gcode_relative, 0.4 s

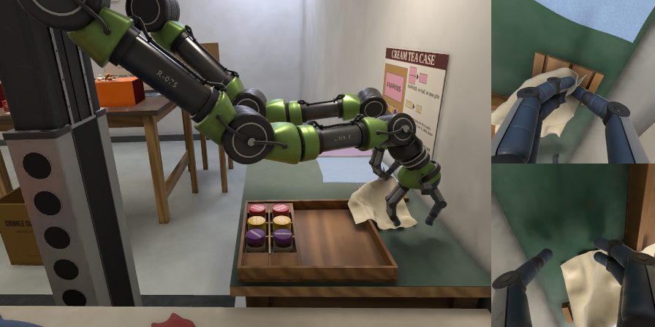R 740 -45 48, 0 -1 -100, -100 10 0, 59, tips 0 -39 146, 12 38 147, -12 37 147. L 751 190 67, 0 0 -100, 97 23 0, 0, tips 0 4 141, 12 -6 144, -12 -7 145. Base. Camera 390 -791 487, -7 93 -35, 100 5 -5

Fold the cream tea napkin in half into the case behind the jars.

T1 G91 G1 X-0.5 Y30.0 Z-1.1 A0.0 B-0.4 C1.5 S45.6
T1 M100 (thumb) 0.0 4.9 0.0
T1 M100 (index) 0.0 -4.8 0.0
T1 M100 (middle) 0.0 -4.8 0.0
